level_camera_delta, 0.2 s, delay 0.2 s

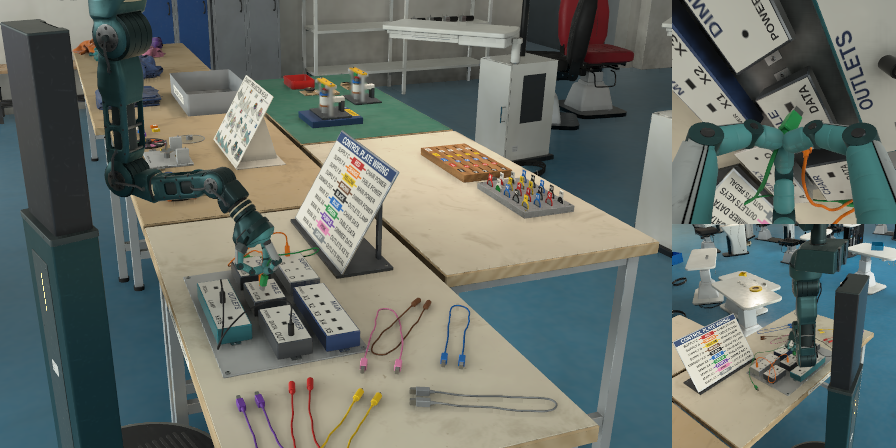R -168 821 1725, 21 97 8, -75 11 65, 1, tips 0 -10 137, 7 4 134, -8 4 138. Base. Camera 1744, 0 37 93, 100 0 0

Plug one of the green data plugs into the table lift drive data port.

R500504500500500500499t500505496i498499499m508496494 B500500500
